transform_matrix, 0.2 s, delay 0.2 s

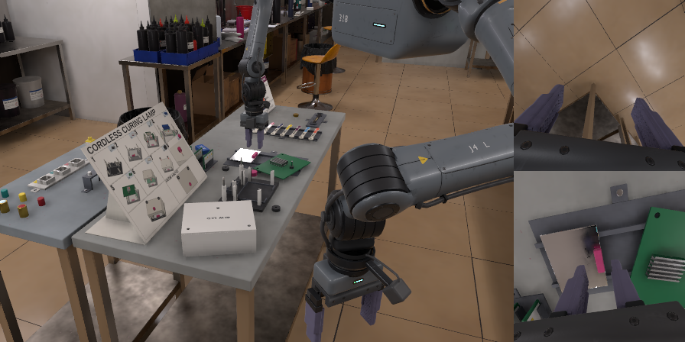R 117 -533 67, -1 0 -100, -71 70 1, 34. L 399 430 166, 0 0 -100, 100 0 0, 94. Base. Camera 739 842 693, -37 -82 -44, -91 42 0
right matrix: -0.700 -0.714 -0.011 0.117 -0.714 0.700 0.004 -0.533 0.005 0.011 -1.000 0.067; gripper: 0.034
left matrix: 0.002 1.000 0.000 0.399 1.000 -0.002 -0.001 0.430 -0.001 0.000 -1.000 0.166; gripper: 0.094
base: 0.000 0.000 0.000

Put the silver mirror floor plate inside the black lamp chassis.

right matrix: -0.700 -0.714 -0.010 0.117 -0.714 0.700 0.003 -0.533 0.005 0.010 -1.000 0.061
left matrix: 0.002 1.000 0.000 0.399 1.000 -0.002 -0.002 0.430 -0.002 0.000 -1.000 0.166
